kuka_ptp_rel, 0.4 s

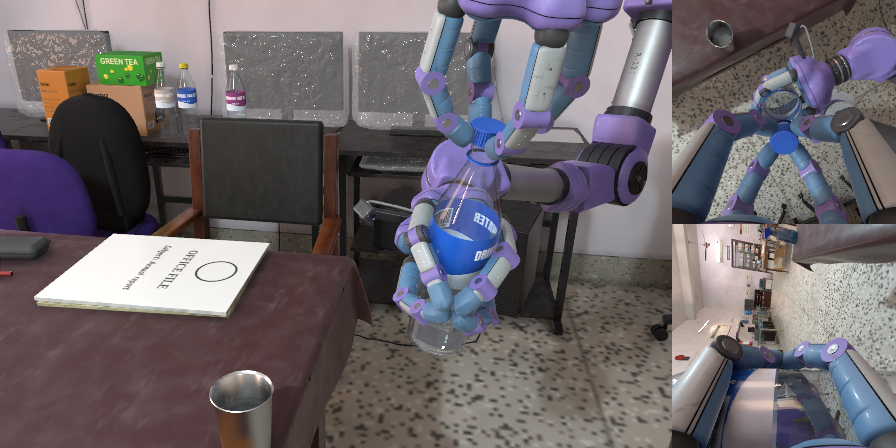R joints 20 -7 86 -142 59 -38, 777 -27 1001, 71 68 -20, -53 32 -79, 8, tips 0 -12 170, 10 -1 169, -1 15 168, -11 2 167. L joints 83 -17 30 74 -147 145, 740 -31 1177, -7 -26 -96, -45 -85 27, 27, tips 0 24 177, 23 0 177, -1 -22 177, -23 -1 176. Camera 1147 317 1307, -52 -76 -39, -82 57 -1

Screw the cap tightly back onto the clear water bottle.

R: GRIP(0.0)
R: SET_thumb({thumb_x 0.0, thumb_y 1.0, thumb_z 0.1})
R: SET_ring({ring_x -0.4, ring_y -1.1, ring_z 0.8})
L: GRIP(11.8)
L: SET_thumb({thumb_x 0.0, thumb_y 0.0, thumb_z 0.1})
L: SET_index({index_x 0.9, index_y -0.1, index_z 0.9})
L: SET_ring({ring_x -1.1, ring_y 1.0, ring_z 0.3})
